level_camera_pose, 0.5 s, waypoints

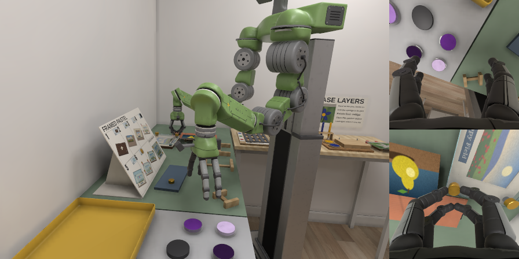R -103 429 1530, -1 100 7, -99 0 -15, 20, tips 18 -17 146, 18 18 146, -18 7 143, -18 -7 143. L 38 339 657, 0 100 0, -32 0 95, 126, tips 18 74 147, 18 -74 147, -18 -74 147, -18 74 147. Base. Camera 478, 1 26 97, 100 -4 0
R474607633499600507401500485020t500500500i500500500m500500500r500500500 L509585414500600500468500595126t500500500i500500500m500500500r500500500 B500500500

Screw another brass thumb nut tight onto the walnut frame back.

R479607631507600504441500581005t500509497i500486495m500498499r500502499
